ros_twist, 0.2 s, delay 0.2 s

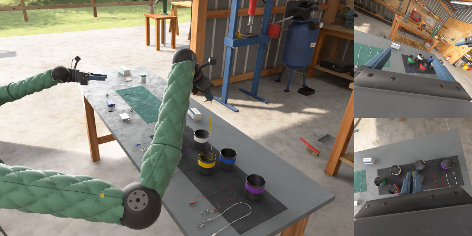R 941 -413 378, 61 -8 -79, -14 -99 -1, 5. L 798 184 315, 84 -54 -10, -50 -82 27, 110. Camera 169 -1083 833, 59 65 -48, 75 -66 3

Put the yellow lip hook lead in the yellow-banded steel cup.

right_twist: {linear: {x: 0.005, y: 0.002, z: -0.173}, angular: {x: 0.00, y: 0.00, z: 0.00}}
right_gripper: {position: 0.000}
left_twist: {linear: {x: 0.000, y: 0.000, z: 0.000}, angular: {x: 0.00, y: 0.00, z: 0.00}}
left_gripper: {position: 0.110}
